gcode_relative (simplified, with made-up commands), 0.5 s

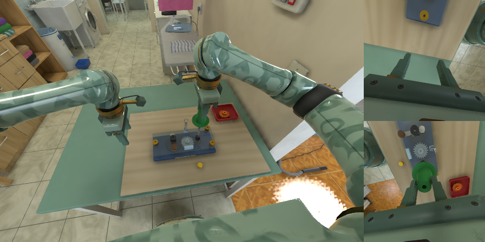R 445 -145 246, 2 0 -100, 100 -3 2, 32. L 432 137 192, -1 0 -100, -100 3 1, 60. Base. Head -10 51. Camera 129 -13 603, 62 -11 -78, -18 -98 0

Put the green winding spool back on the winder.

T1 G91 G1 X-2.2 Y0.8 Z-8.3 A0.0 B0.0 C0.0 S25.8
